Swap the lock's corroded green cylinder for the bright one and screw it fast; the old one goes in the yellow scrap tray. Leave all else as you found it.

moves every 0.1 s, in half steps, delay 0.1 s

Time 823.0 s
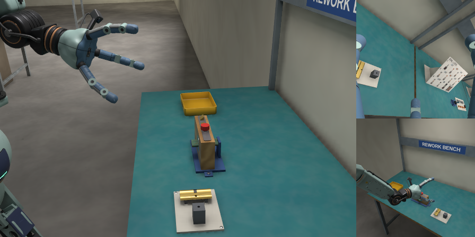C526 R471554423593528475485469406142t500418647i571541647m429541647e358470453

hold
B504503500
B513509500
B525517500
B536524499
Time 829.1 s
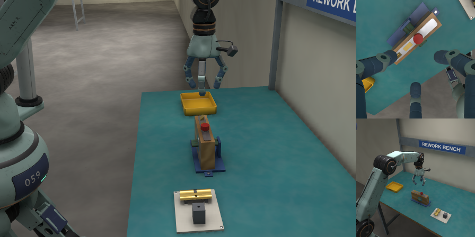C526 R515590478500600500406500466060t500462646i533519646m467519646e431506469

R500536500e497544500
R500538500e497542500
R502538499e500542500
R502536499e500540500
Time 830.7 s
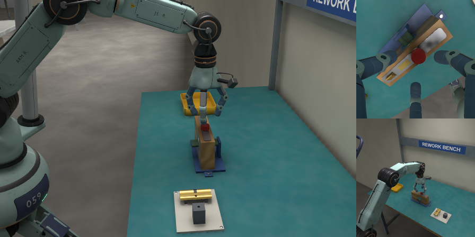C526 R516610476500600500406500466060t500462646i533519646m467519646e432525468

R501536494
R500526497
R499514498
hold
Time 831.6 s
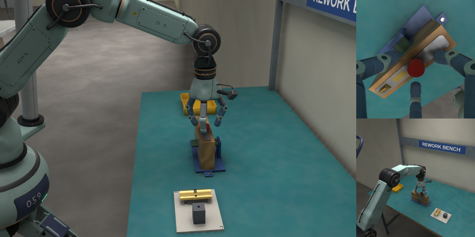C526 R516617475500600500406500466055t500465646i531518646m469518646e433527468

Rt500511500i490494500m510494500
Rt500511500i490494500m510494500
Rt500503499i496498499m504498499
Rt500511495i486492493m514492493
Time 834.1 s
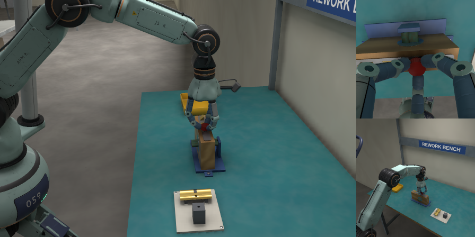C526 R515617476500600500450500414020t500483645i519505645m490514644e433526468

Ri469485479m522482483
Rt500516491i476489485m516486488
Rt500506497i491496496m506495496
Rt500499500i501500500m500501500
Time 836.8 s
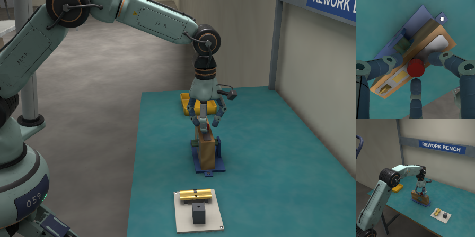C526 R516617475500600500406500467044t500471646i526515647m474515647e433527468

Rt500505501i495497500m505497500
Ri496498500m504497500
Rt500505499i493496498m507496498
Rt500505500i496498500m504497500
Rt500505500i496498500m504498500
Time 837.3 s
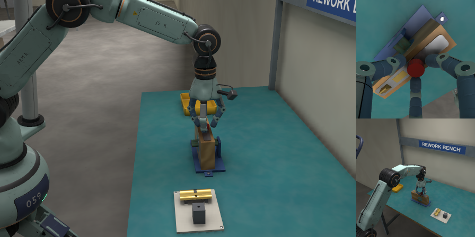C526 R516617475500600500406500467032t500476646i521512646m479512646e433527468

Rt500504500i497499501m503498501
Rt500503500i496498500m504498500
Rt500506498i493496497m507496497
Rt500510496i489493494m513493493
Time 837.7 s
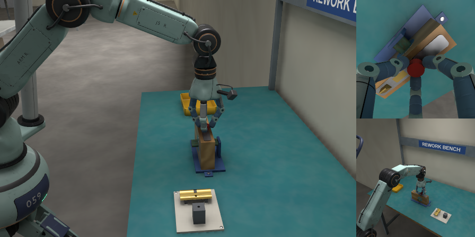C526 R516617475500600500406500467023t500481647i517510646m482510647e433527468

Rt500510495i489494494m513493493
R500500500500492500500t500508496m511493494
R500500500500454500500t500508496m512493494
R500498500500414500500
R500498500499394498500t500509496
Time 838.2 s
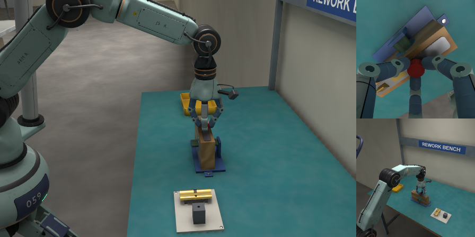C526 R516617475500600500412500453021t500483646i516509646m483509646e433527468

R500498500499390498500t500510495i488493493m515493492
R500498500500390500500t500512494i486491492m517492491
R502498499498390501500t500513494i485490491m518491490
R502498499499390498500
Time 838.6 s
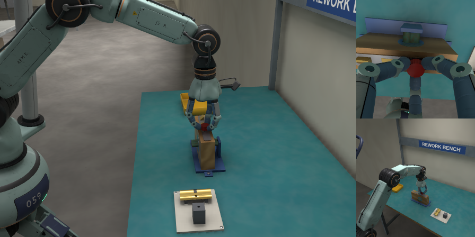C526 R516617475500600500473500404020t500483646i515509645m483509646e433527468

R502498499499390498500
R500498497500390500500
R502498499498390501500
R502498499499390498500
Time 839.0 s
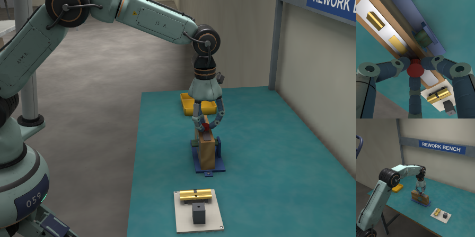C526 R516617475500600500553500415020t500482646i515509645m483509646e433527468

R502498499499390498500
R503498498499390498500
R503498498498390501500
R503498498498390501500
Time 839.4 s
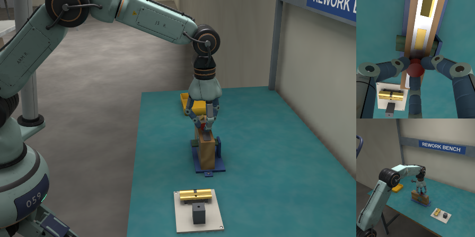C526 R515617475500600500598500481020t500482646i515508645m483508646e433527468

R503498498499388498500
R502498499499390498500t500514493i484493492m517493491
R502498499499390498500
R504498499500390500500
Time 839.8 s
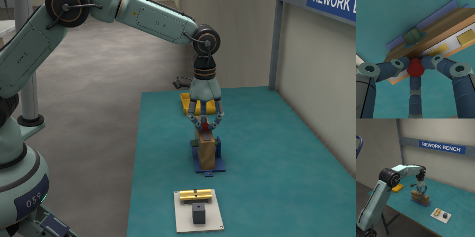C526 R515617475500600500580500560020t500482646i516508645m484509646e433527468

R504498499500390500500
R503498500499390498500
R503498500499388498500
R503498500499388498500
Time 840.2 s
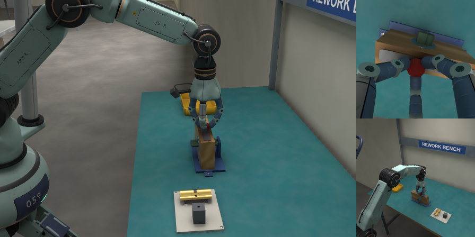C526 R515617475500600500510500599020t500483646i516509646m484509646e433527468

R503498500499390498500
R503498500499390498500
R503498500500390500500
R501498502500390500500
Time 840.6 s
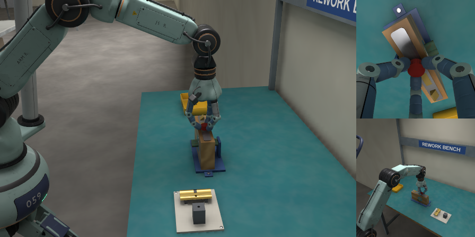C526 R516617475500600500426500567020t500483646i516509646m484510646e433527468

R501498502499396498500i484491490m517490490
R501498502499436498500
R501498502500478500500
R500498500500496500500
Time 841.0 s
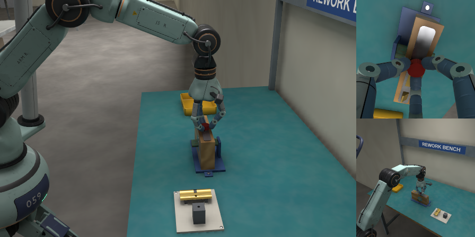C526 R516617475500600500401500514020t500483646i516509645m484510646e433527468

hold
Rt500510495i488493494m513493493
Rt500503498i496498498m505498498
Rt500499500i501501500m499501500
Rt500497500i503501500m498501500
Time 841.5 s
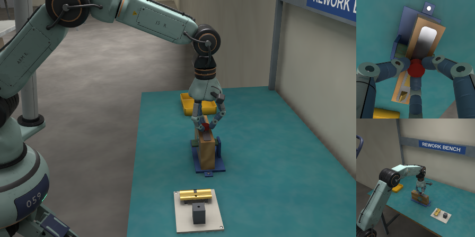C526 R516617475500600500401500513022t500482646i516510646m483510646e433527468

Rt500495500i504502500m496502500
Rt500493500i505503500m496502500
Rt500495501i503502501
Ri502501501
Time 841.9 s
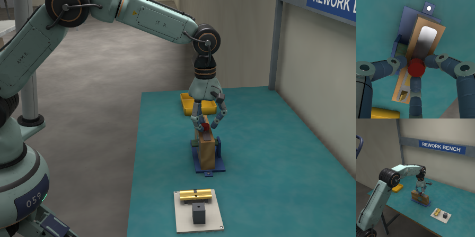C526 R516616475501600500401501513033t500476646i521512646m479512646e433527468

R500502500500508500500
R500502500500544500500
R500500500500582500500
R500500500502598499500
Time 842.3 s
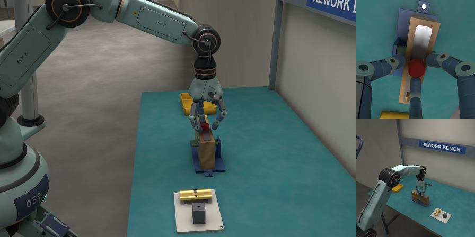C526 R516617475501600500410501544035t500475647i522513647m478513646e433527468

R500500500503602500500
R500500500501602502500
R500500500500604500500
R500500500500602500500
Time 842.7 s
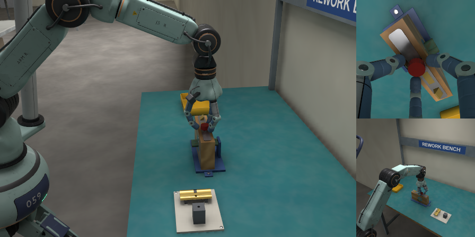C526 R516617475500600500457500590035t500475647i522513647m478513646e433527468

R500500500503604500500
R500500500503602500500
R500500500500602500500
R500500500500602500500
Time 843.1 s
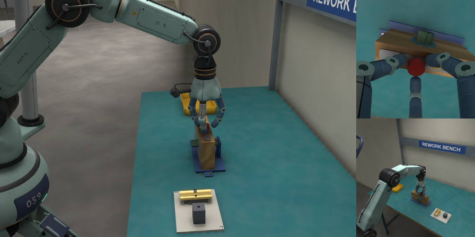C526 R516616475501600500532500595035t500475647i522513647m478513646e433527468

R500500500500604500500
R500500500501604502500
R500500500503602500500
R500500500502602499500
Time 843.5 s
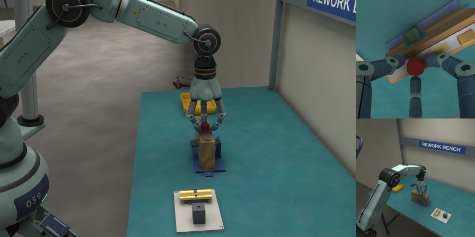C526 R516617475500600500590500544035t500475647i522513647m478513646e433527468

R500500500500602500500
R500500500500604500500
R500500500502602499500
R500500500502602499500
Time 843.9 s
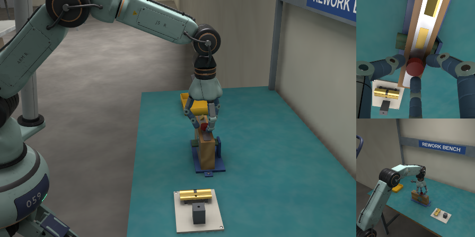C526 R516617475501600500595499469035t500475647i522513647m478513646e433527468

R500500500501604502500
R500500500501602502500
R500500500502602499500
R500500500502604499500
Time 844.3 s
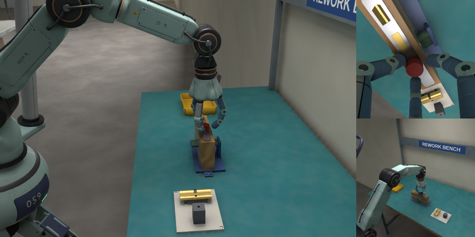C526 R516617475500600500547500412035t500475647i522513647m478513646e433527468

R500500500500604500500
R500500500500602500500
R498500501500602500500
R498500501502602499500
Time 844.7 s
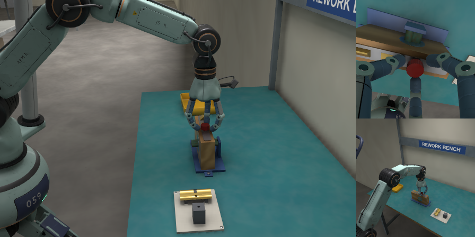C526 R516616475500600500462500408035t500475647i522513647m478513646e433527468

R500500500502602499500
R500500500501602502500
R500500500501596502500
R500500500500560500500
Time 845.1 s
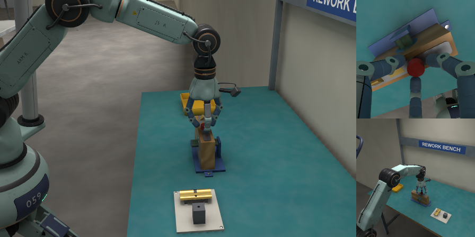C526 R516617475500600500409500459035t500475647i522513647m478513646e433527468

R500500500500522500500
R500500500
hold
Rt500505500i496498500m504498500
hold
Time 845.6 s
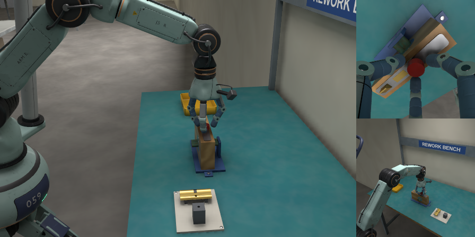C526 R516617475500600500405500468035t500475647i522513647m478513646e433527468

Rt500505500i496497500m504498500
Rt500504500i496497500m504498500
Rt500504498i495497498m505497498
Rt500509496i488494494m511493494
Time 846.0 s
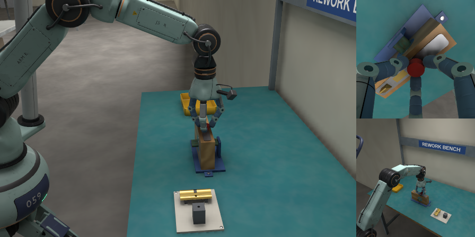C526 R516617475500600500405500468025t500480647i518510647m482511647e433527468

Rt500514493i482490490m518490490
Rt500514493i482490490m518490490
R500498500500492500500
R500498500499456498500t500513494
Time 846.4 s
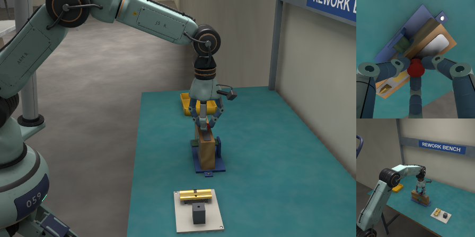C526 R516617475500600500405500468020t500483646i516509646m484509646e433527468

R500498500499418498500
R500498500500400500500
R500498500500398500500
R500498500500398500500
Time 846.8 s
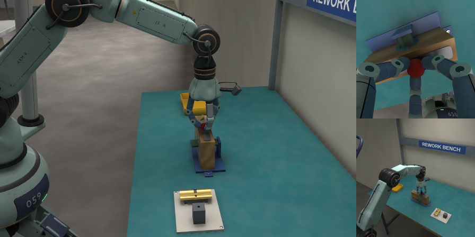C526 R516617475500600500434500425020t500483646i516509646m484509646e433527468

R500498500499396498500
R502498499499398498500
R502498499498398501500
R502498499498398501500
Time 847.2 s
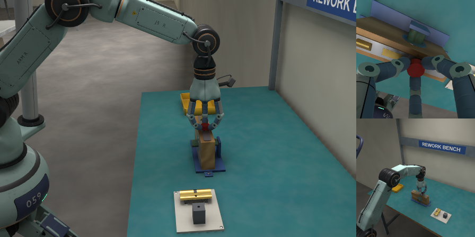C526 R515617475501600500514500401020t500482646i515509646m483509646e433527468

R500498500499396498500
R500498500499396498500
R502498499500398500500
R502498499498396501500
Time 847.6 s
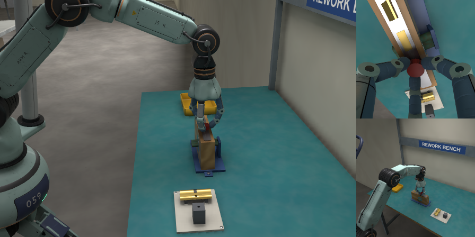C526 R515617475501600500573499432020t500482646i515509646m483508646e433526468

R502498499499396498500i485490490m519492490
R502498499499398498500
R502498499500398500500
R502498499498396501500
